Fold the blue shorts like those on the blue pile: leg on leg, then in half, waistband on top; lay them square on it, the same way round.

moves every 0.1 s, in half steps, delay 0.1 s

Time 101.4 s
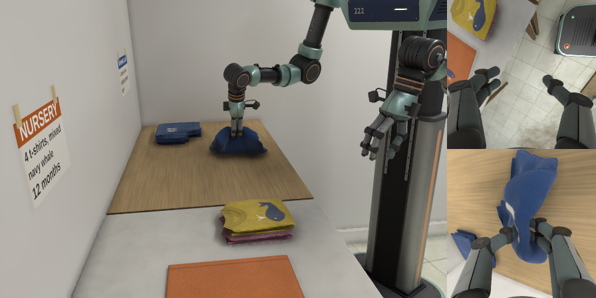C519 R506605588496594535507535407003t500490643i512511645m488510645e574552613 L588582461471596497580526554071t500545646i512457646m488456647e669555500

R501480512494500499500
R501480512493500500500
R501482509
R501484509496500501500
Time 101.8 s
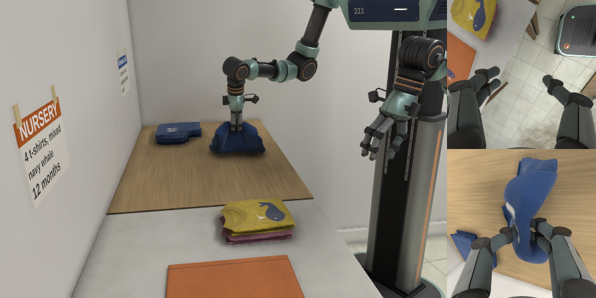C519 R506600591497595530508530405003t500490643i512511645m488510645e572550620 L588582461471596497580526554071t500545646i512457646m488456647e669555500

R502488506
R501490504497500500500
R501494502t500522488
hold
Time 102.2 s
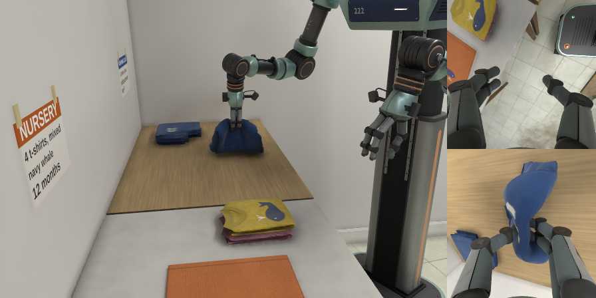C519 R506598592497596528508528404003t500490643i512511645m488510645e570549624 L588582461471596497580526554071t500545646i512457646m488456647e669555500

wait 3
R503492500 L503494500
R503480500i500481491e498482501 L503482500e500484500
R503464500e498464501 L503464500e500466500
R503450500e498454501 L503450500e497456500
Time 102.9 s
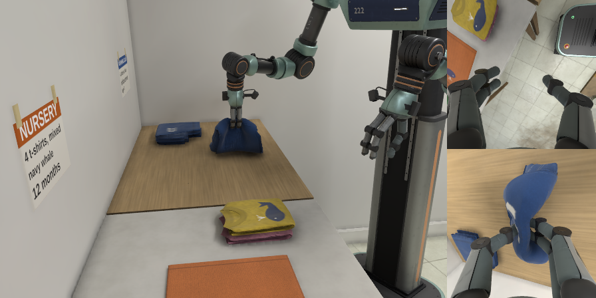C519 R506597592497596528508528404003t500490643i512511645m488510645e570548624 L588580461471596497580526554071t500545646i512457646m488456647e669554500

R503444500e497456502 L503446500e495458496
R503450500e497458502 L502452499e496460498
R500458500e499460498 L502460499e499460498
R500464500e500460497 L503464500e501460502
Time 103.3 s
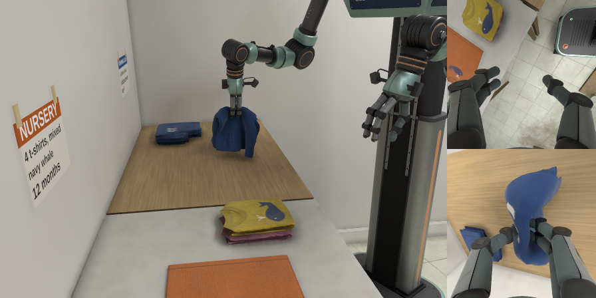C519 R506586592497596528508528404003t500490643i512511645m488510645e570538625 L588569461471596497580526554071t500545646i512457646m488456647e668544500

R502470499e502462496 L503472500e504460505
L503488500
hold
hold
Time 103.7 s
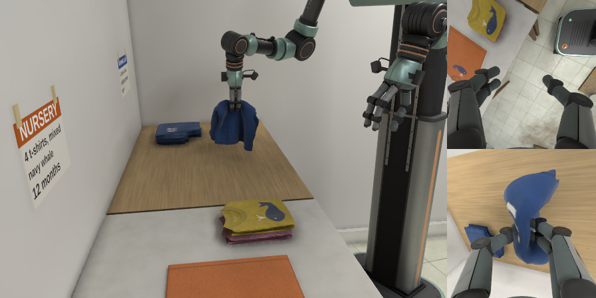C519 R506580592497596528508528404003t500490643i512511645m488510645e570531624 L588564461471596497580526554071t500545646i512457646m488456647e669537500

hold
hold
hold
hold
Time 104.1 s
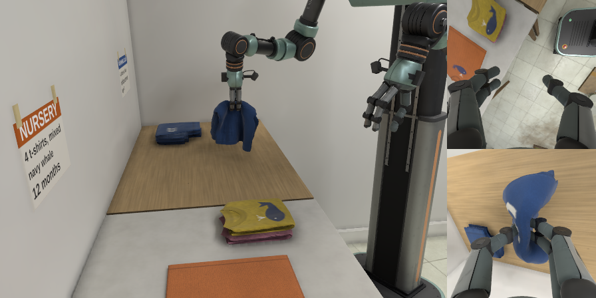C519 R506581592497596528508528404003t500490643i512511645m488510645e570532624 L588564461471596497580526554071t500545646i512457646m488456647e669537500

hold
hold
hold
hold
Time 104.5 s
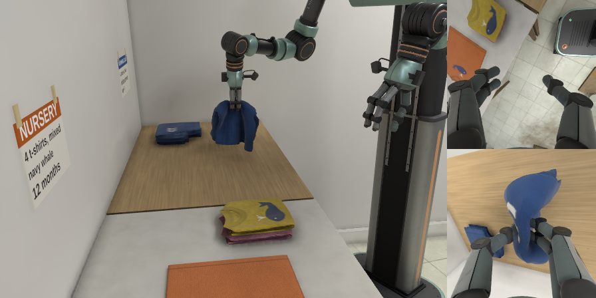C519 R506581592497596528508528404003t500490643i512511645m488510645e570532624 L588564461471596497580526554071t500545646i512457646m488456647e669537500

hold
hold
hold
hold
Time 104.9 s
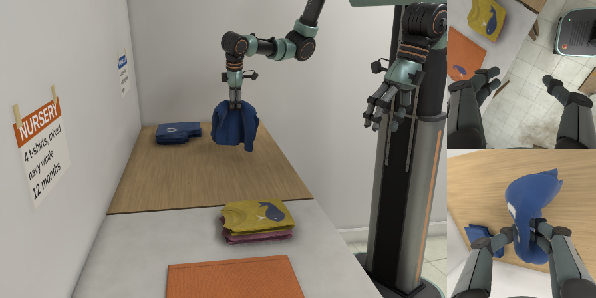C519 R506581592497596528508528404003t500490643i512511645m488510645e570532624 L588564461471596497580526554071t500545646i512457646m488456647e669537500

hold
hold
hold
hold
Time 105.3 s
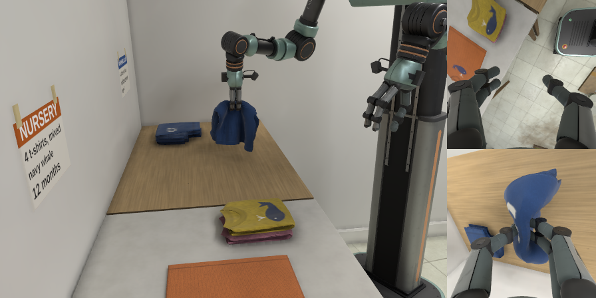C519 R506581592497596528508528404003t500490643i512511645m488510645e570532624 L588564461471596497580526554071t500545646i512457646m488456647e669537500

hold
hold
hold
hold
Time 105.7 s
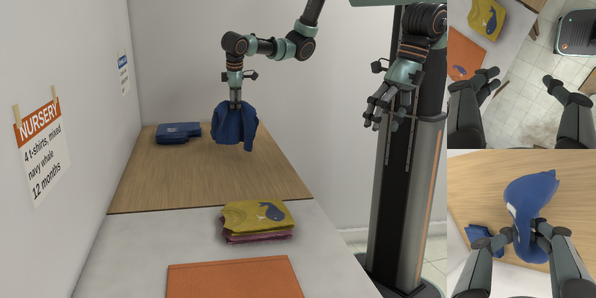C519 R506581592497596528508528404003t500490643i512511645m488510645e570532624 L588564461471596497580526554071t500545646i512457646m488456647e669537500

hold
hold
hold
hold
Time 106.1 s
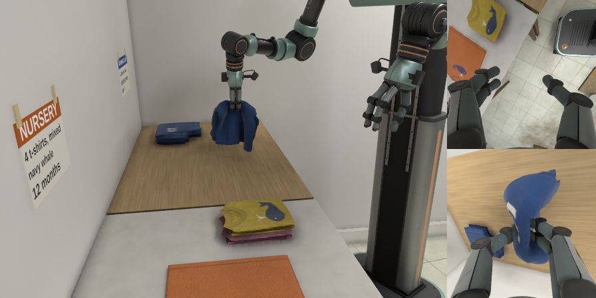C519 R506581592497596528508528404003t500490643i512511645m488510645e570532624 L588564461471596497580526554071t500545646i512457646m488456647e669537500

hold
hold
hold
hold
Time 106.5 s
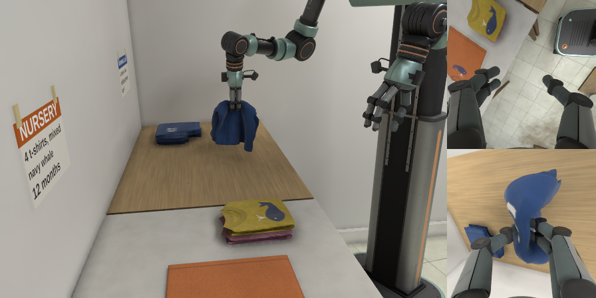C519 R506581592497596528508528404003t500490643i512511645m488510645e570532624 L588564461471596497580526554071t500545646i512457646m488456647e669537500

hold
hold
hold
hold
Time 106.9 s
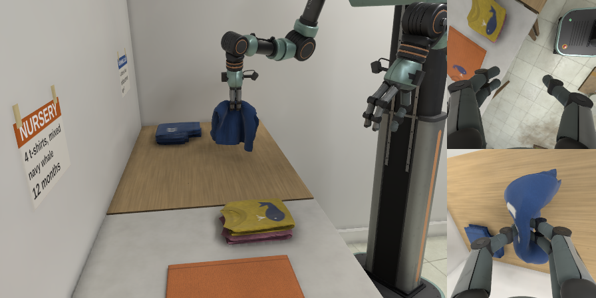C519 R506581592497596528508528404003t500490643i512511645m488510645e570532624 L588564461471596497580526554071t500545646i512457646m488456647e669537500

hold
hold
hold
hold
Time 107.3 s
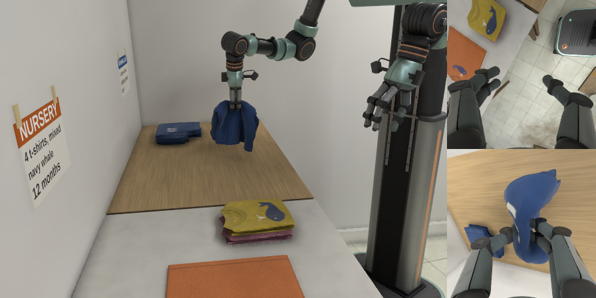C519 R506581592497596528508528404003t500490643i512511645m488510645e570532624 L588564461471596497580526554071t500545646i512457646m488456647e669537500

hold
hold
hold
hold
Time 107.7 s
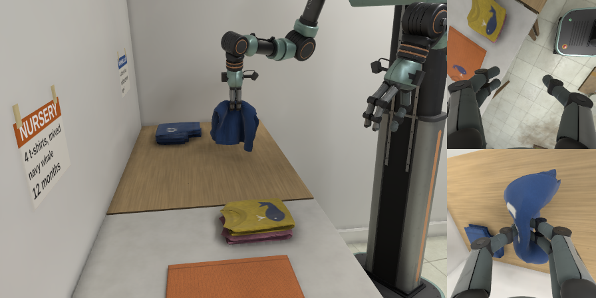C519 R506581592497596528508528404003t500490643i512511645m488510645e570532624 L588564461471596497580526554071t500545646i512457646m488456647e669537500

hold
hold
hold
hold
